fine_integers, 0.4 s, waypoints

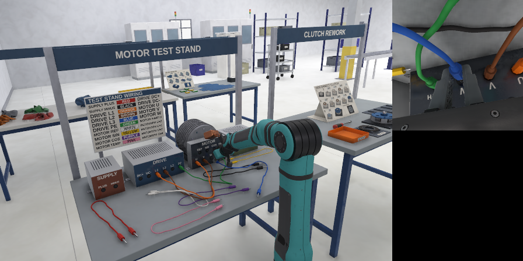R 729 -138 49, 69 -1 -72, 1 100 0, 15. Base. Camera -437 643 735, 82 -46 -33, -51 -86 -5
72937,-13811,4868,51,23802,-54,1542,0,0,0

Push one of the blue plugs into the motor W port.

73231,-13843,4827,45,23813,-53,1042,-2,-3,-1
